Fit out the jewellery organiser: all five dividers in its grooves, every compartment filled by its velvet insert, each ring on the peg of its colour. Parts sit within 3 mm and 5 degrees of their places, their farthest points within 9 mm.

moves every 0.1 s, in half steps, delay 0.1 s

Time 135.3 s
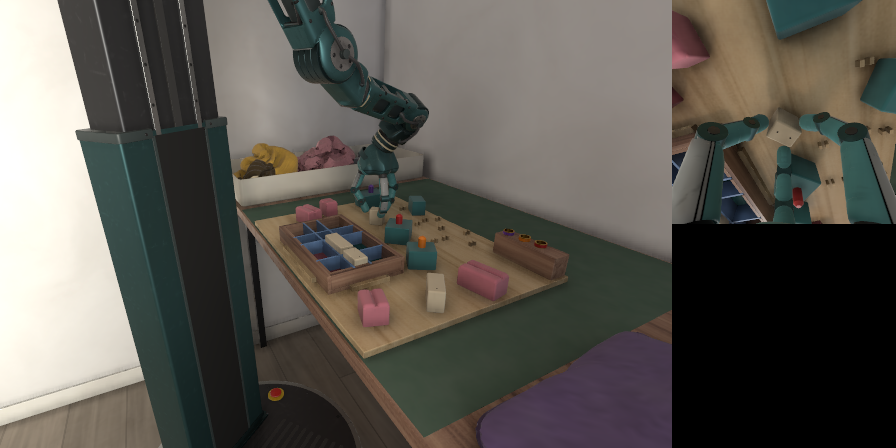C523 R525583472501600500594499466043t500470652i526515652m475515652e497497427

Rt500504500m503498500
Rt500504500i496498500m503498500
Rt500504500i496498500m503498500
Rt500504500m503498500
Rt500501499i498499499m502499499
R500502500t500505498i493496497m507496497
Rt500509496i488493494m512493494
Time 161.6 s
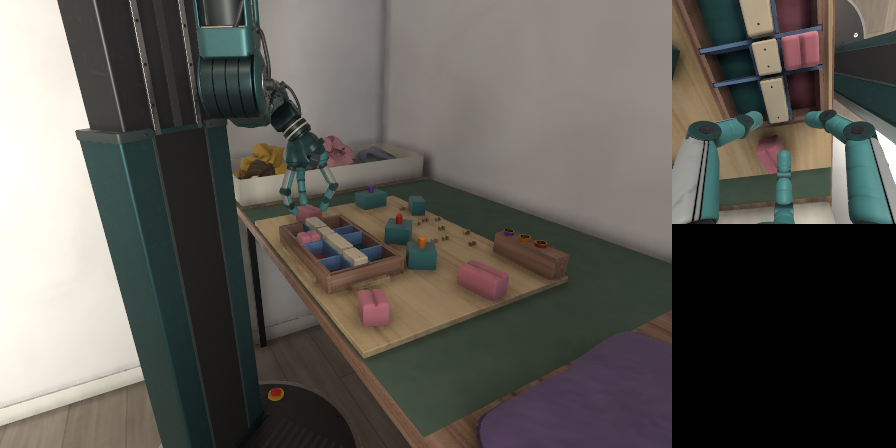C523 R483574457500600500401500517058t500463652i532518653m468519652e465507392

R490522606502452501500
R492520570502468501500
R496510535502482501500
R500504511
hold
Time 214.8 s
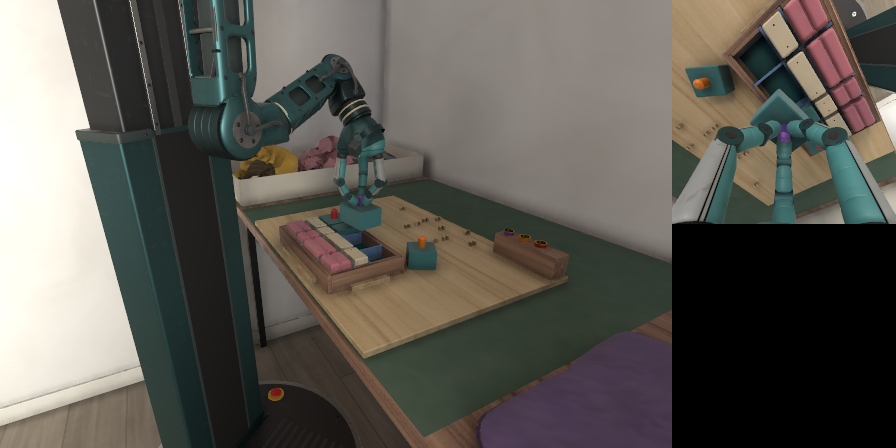C523 R512564431500600501427499568010t500487652i511506652m489507651e459522393

R497514486
hold
hold
hold
hold
R500504500497500501500
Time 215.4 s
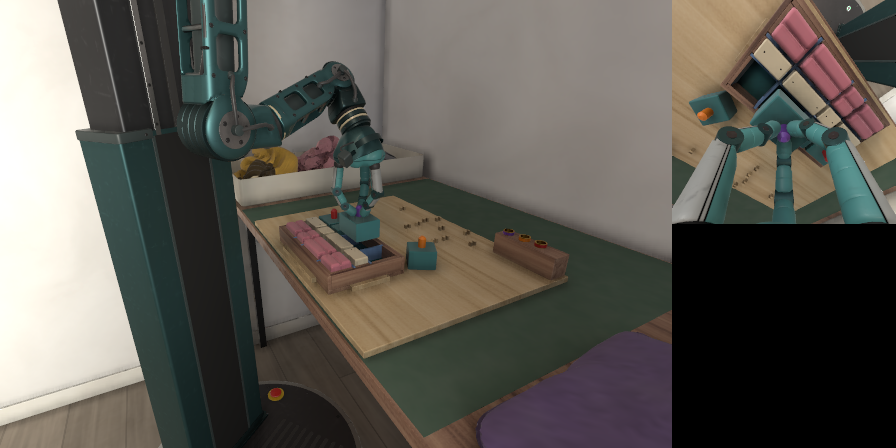C523 R511567427500600500433500575010t500487652i511506652m489507651e457522391

R502508501497500503500
R501516503
R499522502
R500526500
R500528500
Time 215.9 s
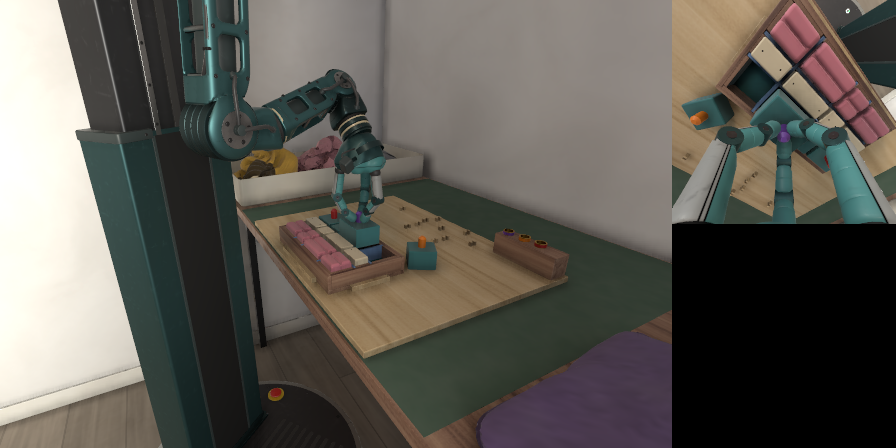C523 R511571427499600499433500575010t500487652i511506652m489507651e458522391

R500528500
R498526499
R500518500
R500510500
R500504500
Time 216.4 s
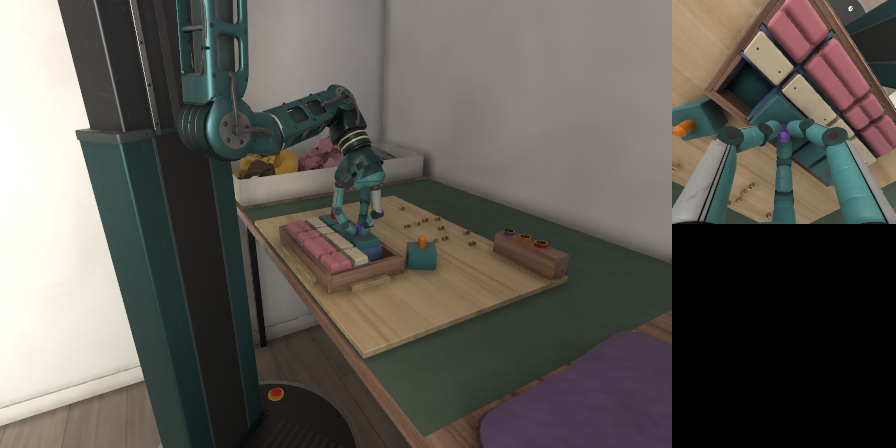C523 R511577427499600499433500575010t500487652i511506652m489507651e457522391

hold
R500500500
hold
Rt500507496i491494495m509495495
Rt500502499i497498499m503498499
R500502500t500499500i501500500m499500500
Rt500499500i501501500m499501500
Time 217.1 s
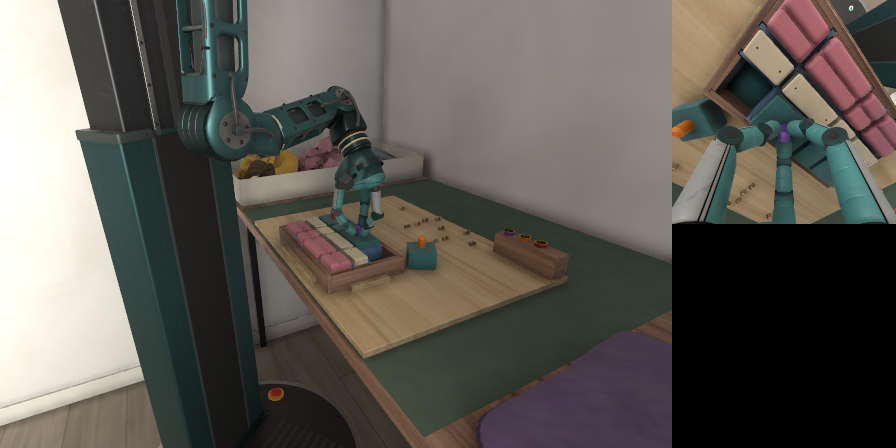C523 R511578427499600499433500575010t500486652i511507652m489507651e457522391

Rt500498500i502501500m498501500
Rt500498500i502501500m498501500
Rt500495500i505503500m495503500
Rt500495500
hold
Rt500497501m498501501
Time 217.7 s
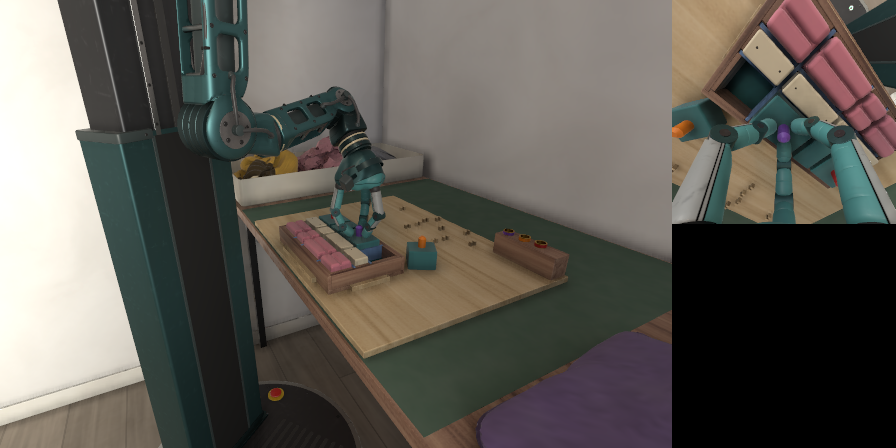C523 R511578427499600499433500575023t500480652i517510652m483510652e457522391

Rt500499501
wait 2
R500494500t500499500
R501482498i501500500m499501500
R505464498500502500500
R515452495500504500500
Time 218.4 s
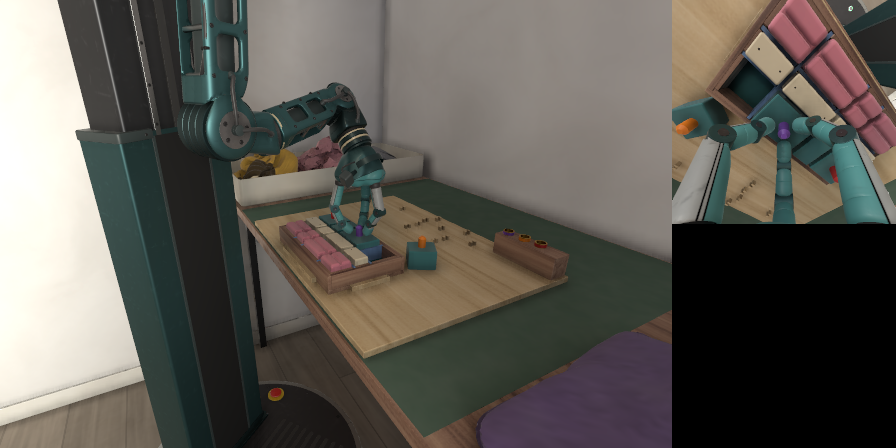C523 R511575427499600499434500575026t500478653i518510652m482510652e457522391

R537460490500510500500
R561478480500518500500
R586492471500524500500
R602502465501528498500
R596516467501526498500
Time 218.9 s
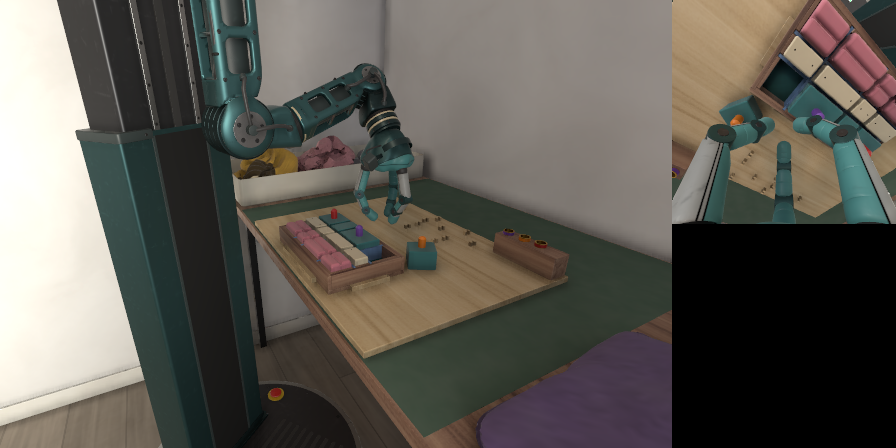C523 R526568422499600500445499584026t500478653i518511652m481511652e463523398

R579524472501522498500
R551518482499514497500
R525508491499508497500
hold
hold
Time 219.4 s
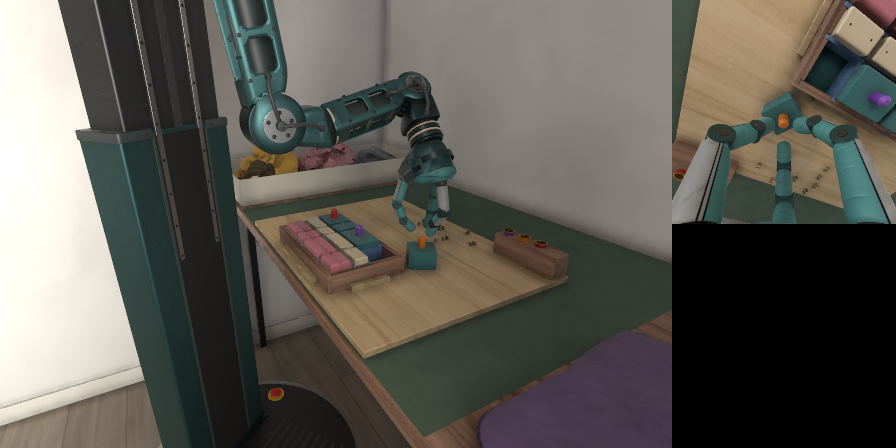C523 R542572417499600500458499591027t500478653i518511652m481511652e475522405

R500500500
hold
hold
R500504500
R498508499
R498516499
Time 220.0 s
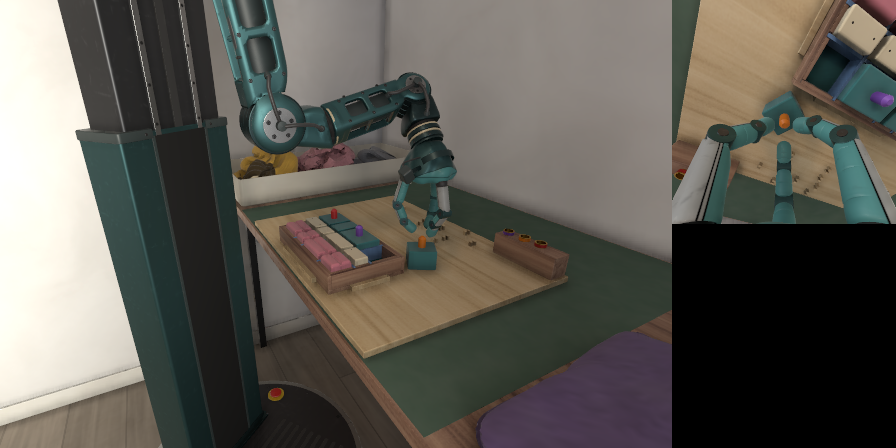C523 R542573417500600500458500591027t500478653i518511652m481511652e475522405

R498522499
R500526500
R500524500
R500518500
R500512500
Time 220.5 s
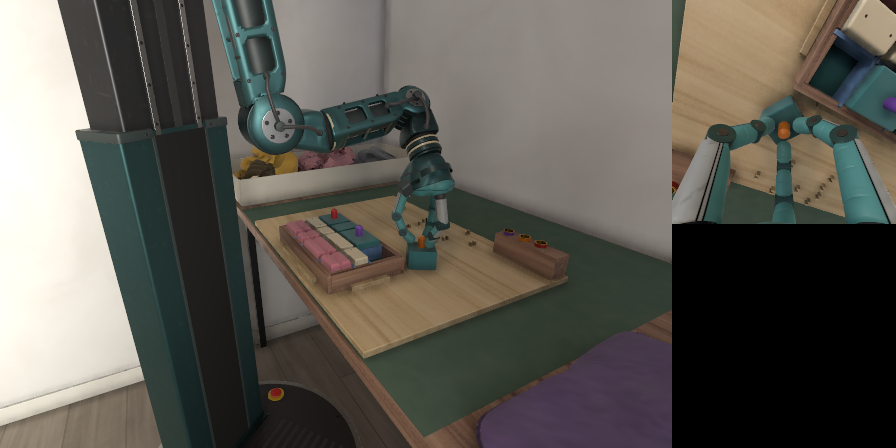C523 R541579416500600500458500591027t500478653i518511652m481511652e474522404

hold
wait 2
Rt500506500i496498500m504497500
Rt500511500i491495500m509495500
Rt500503499i497498499m503498499
Rt500506497i492495496m508495496
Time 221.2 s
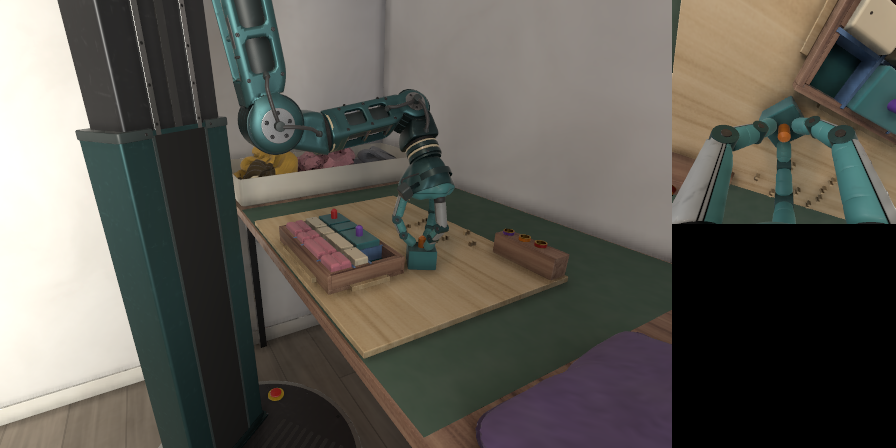C523 R541580416500600500458500591019t500483653i516509652m484509653e474522404

Rt500502499i499499499m502499499
Rt500507499i494496498m507496498
Rt500509497i489494495m511494495
Rt500511495i486492492m514492492
R500494500
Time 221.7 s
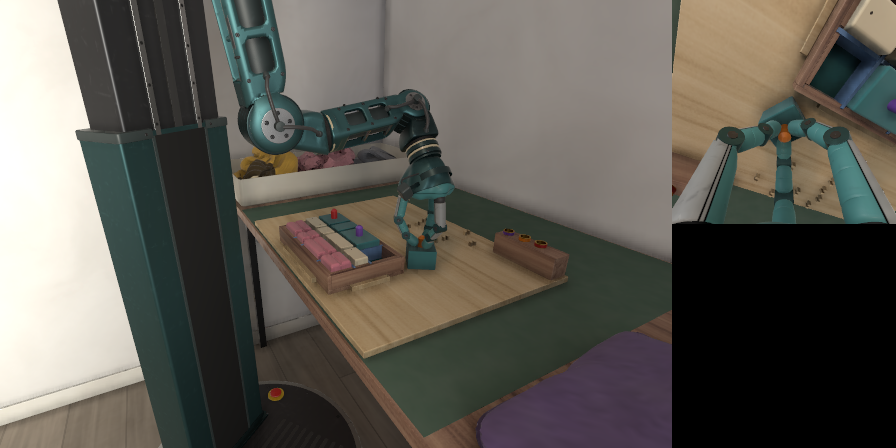C523 R541580416500600500458500591011t500487652i512507652m488507652e474522404

R500484500
R498464499500498500500i487493493
R494440498500494500500
R474436495500482500500
R444450489500462500500
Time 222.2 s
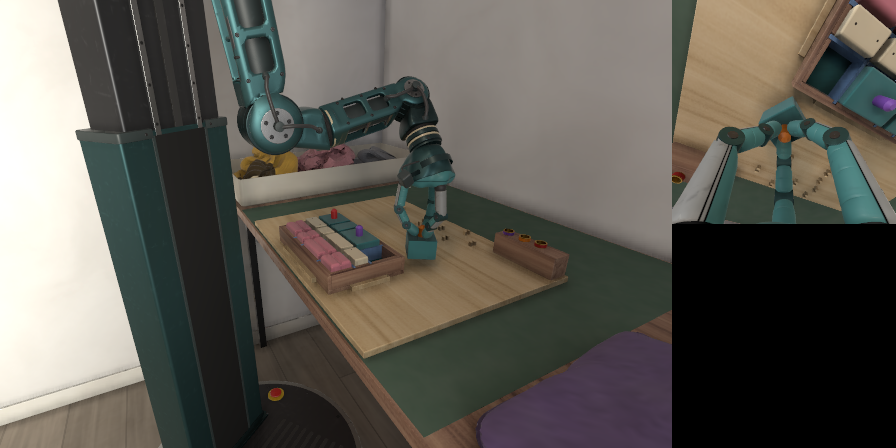C523 R541572416500600500457500590010t500488652i512507651m488507652e474522404

R418474483500444500500
R408496481500434500500
R420508484500444500500
R448508489500464500500
R477506497500482500500
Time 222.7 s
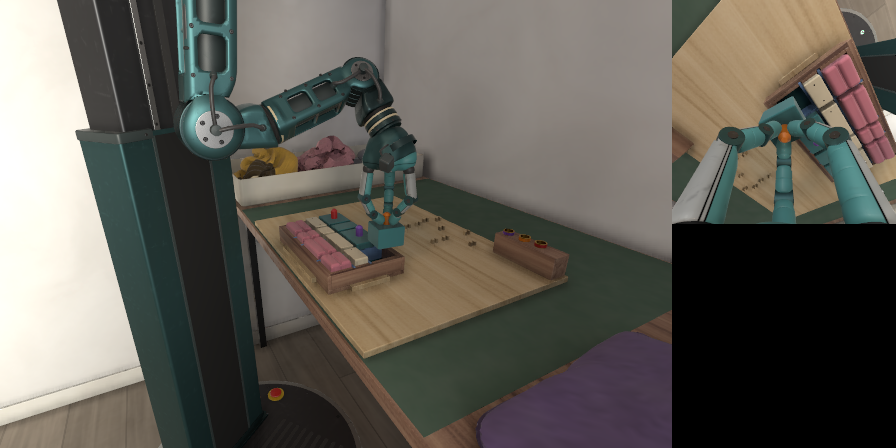C523 R522566412500600500421500561010t500488652i512507651m488507652e451521392

R496504500
hold
hold
Ri487493493m513494493
Ri487494493m514494493
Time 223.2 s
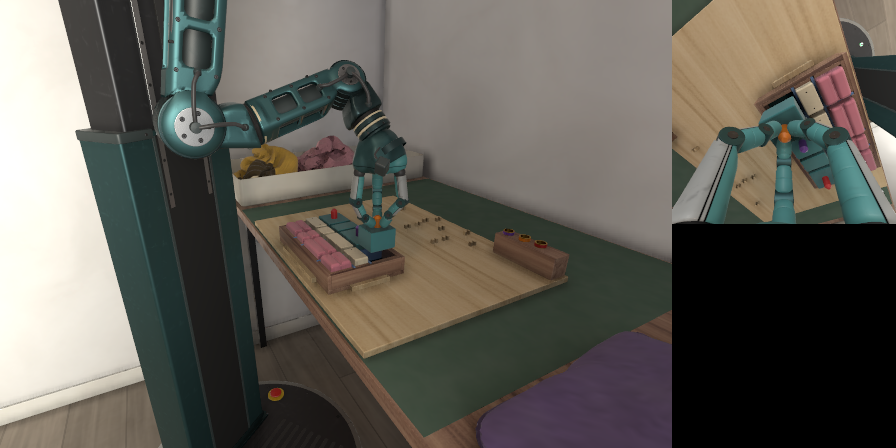C523 R519567412500600500416500555010t500488652i512507651m488507652e447520390

Ri487494493m514494493
R500500500i487494493m514494493
Ri486494493m514494493
R500502500i486494493m514494492
R501504498501500503500i486494493m514494492
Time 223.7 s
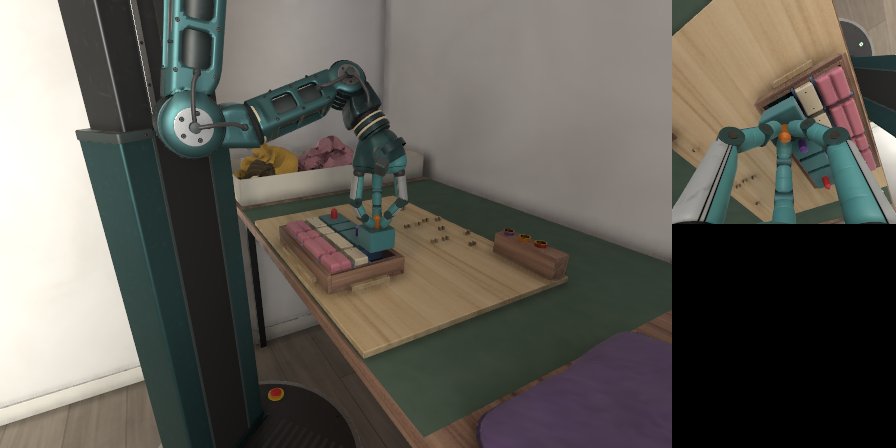C523 R519567412500600500416500555010t500488652i512507651m488507652e447520390

R503512499i486494493m514494492
R503520499i486494493m514494493
R500526500i486494493m514494493
R500528500i486494493m514494493
R500528500i486494492m514494492
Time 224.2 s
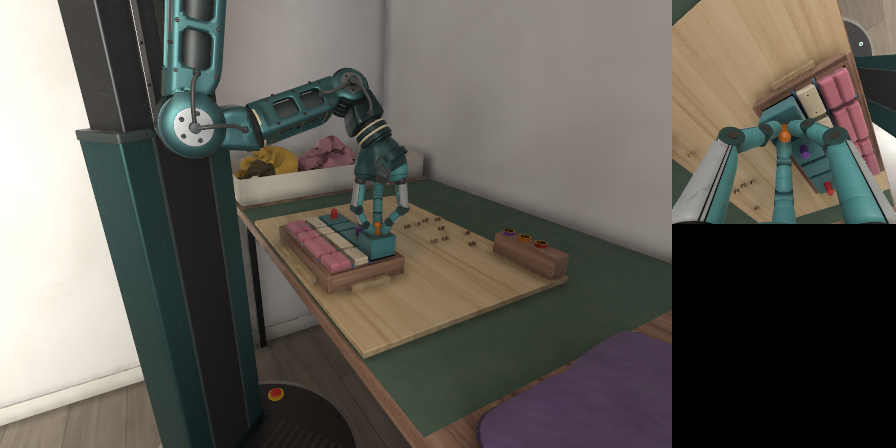C523 R519571412499600500416499555010t500488652i512507652m488507652e447520390

R500526500i486494492m514494492
R500522500i486494492m514494492
R500516500i486494493m514495492
R500508500i486494493m514495492
Ri486494492m514495492
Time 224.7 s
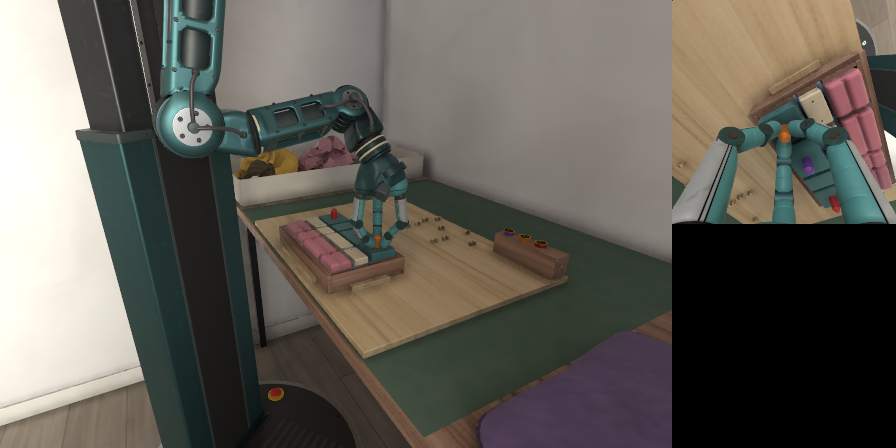C523 R519577412499600500416499555010t500488652i512507652m488507652e447520390

Ri486494492m514495492
Ri486494492m514495492
Ri486495493m514495493
Rt500505498i493497497m507497497
R500502500t500499500i499500500m501500500
Ri501500500m499500500
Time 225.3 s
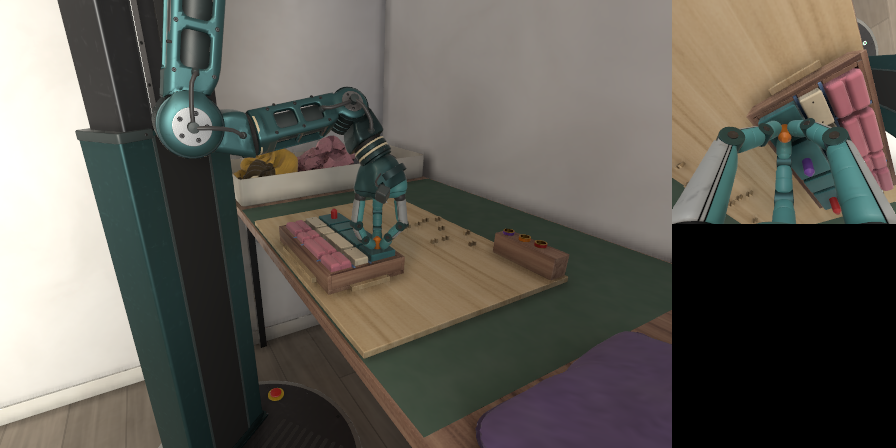C523 R519578412499600500416499555011t500487652i512507652m488507652e447520390

R500504500t500498500i501501500m499501500
R500500500t500498500i502501500m498501500
R500494500
R500480500
R500466500t500498500
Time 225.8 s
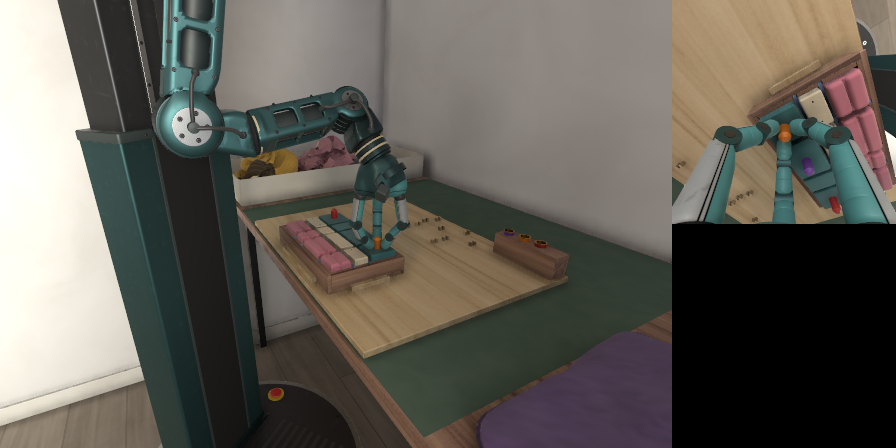C523 R519577412499600500416499555016t500485652i514508652m485508652e447520390

R500464500t500498500
R500474500i501500500
R500486500t500499500m499500500
hold
hold
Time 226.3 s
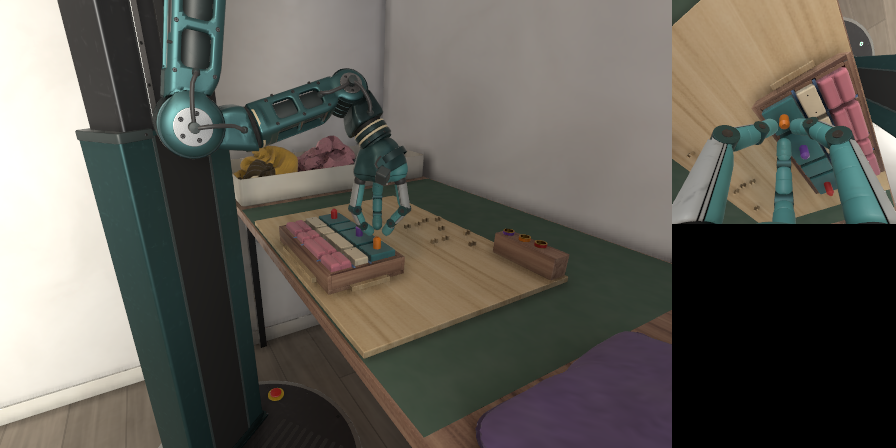C523 R519570412499600500416499555018t500483652i515509652m485509652e447520390

R500500500
hold
Rt500496501i503502501m497502501
Rt500480506i517510505m483510505
Rt500461506i537522505m463521505
Rt500450502i550529500m450529500
Rt500454496i543525496m457525496
Rt500470494
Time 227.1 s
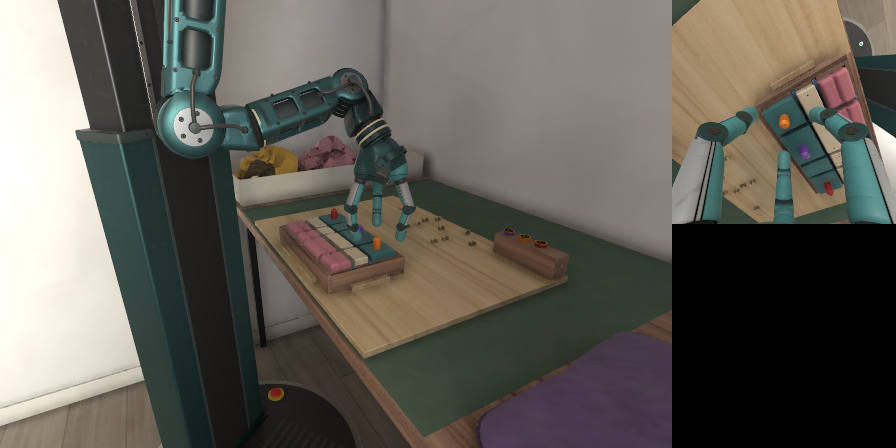C523 R519570412499600500416499555090t500447659i546527658m454527658e447520390

Rt500483495i512507496m488507496
Rm496502498
hold
hold
R504500502t500506501i498499500m502499500
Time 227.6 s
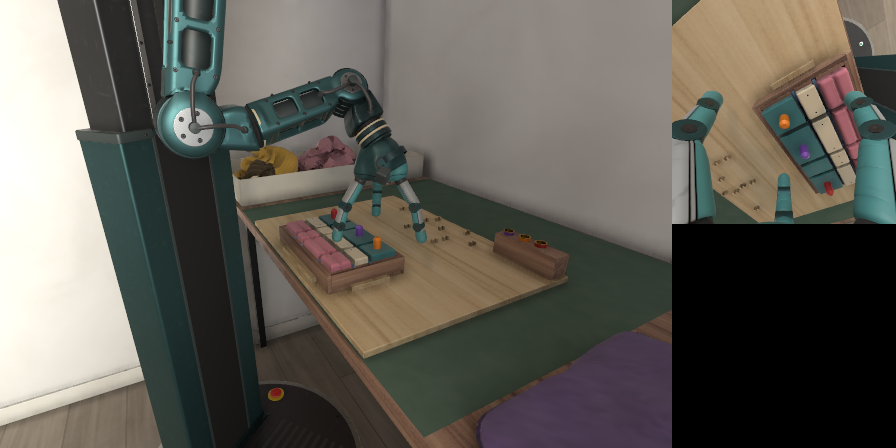C523 R519570412499600500416499555148t500415652i573542653m427542653e447520390

R506500500500498500500t500514500i493496500m507496500
R508500501t500513500i490494500m510494500
R510500502t500509500i491495500m509495500
R514500504500498500500t500506500i491495500m509495500
R520500504t500505500i491495500m509495500
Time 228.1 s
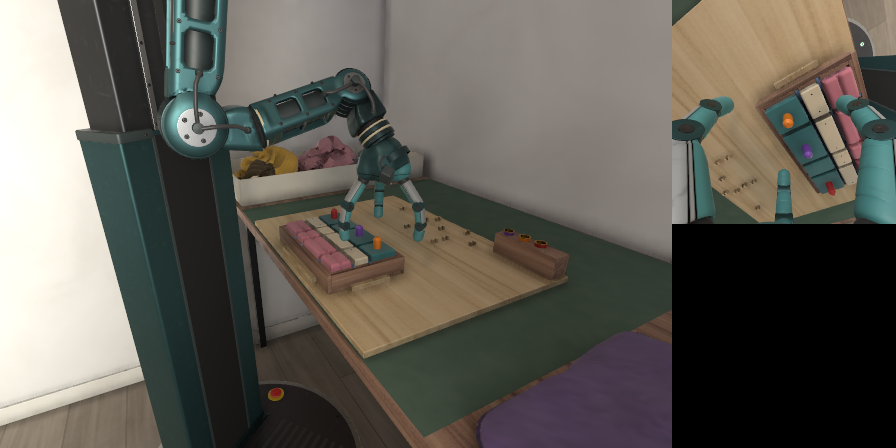C523 R521570412499600500416499554129t500428653i564537653m437537653e448520391

R528500505500496500500t500505500i491495500m509495500
R536500508498494499500t500505500i491495500m509495500
R537500509500494500500t500506500i491495500m509495500
R539500510500494500500t500507500i491495500m509495500
R544500510500494500500t500508500i490494500m510494500
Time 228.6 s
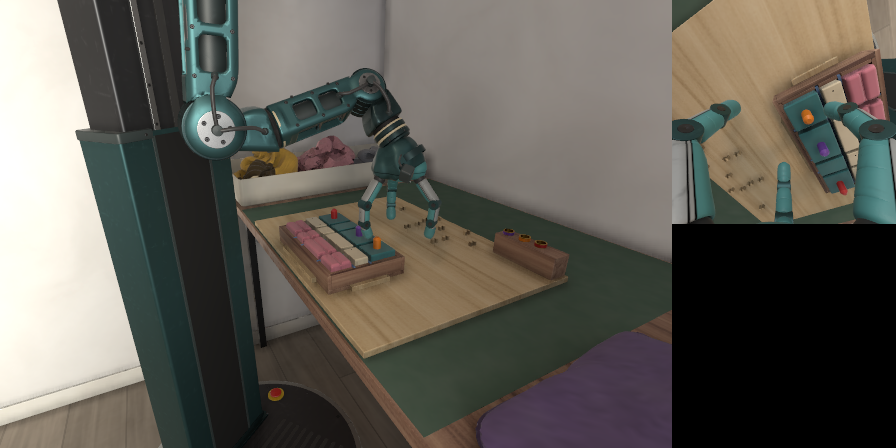C523 R528570414499600500414499550104t500437653i551529653m449529653e455522395

R548500509501494498500t500508499i490494499m510494499
R550502510501492498500t500508500i490494495m510494495
R551504513500492500500t500508500i490494490m510494490
R554502512500492500500t500509500i489494485m511494485
R554502512501492498500t500512494i490494488m510494488
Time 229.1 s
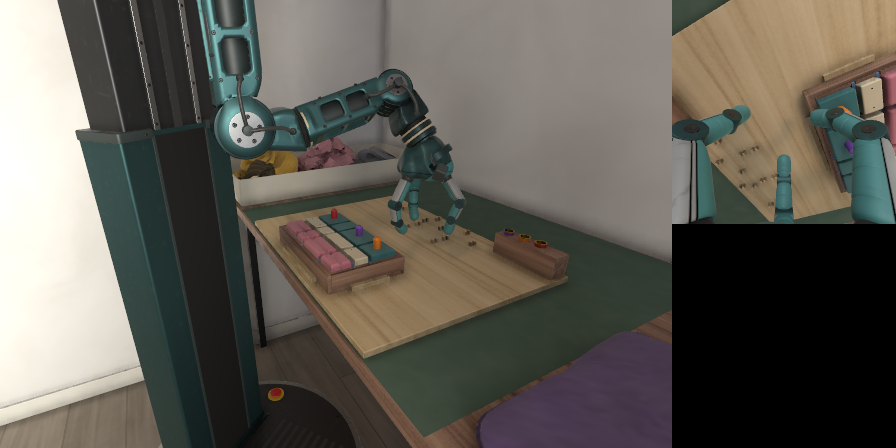C523 R541571417499600500411499545072t500448653i535520648m465520648e465523400

R552502511501494498500t500512490i490494493m509495493
R552502511500494500500t500511487i492495498m508496498
R554504512500492500500t500512489i496498499m504498499
R553504514501492498500t500510493i497498500m503498500
R551504513501492498500t500508497
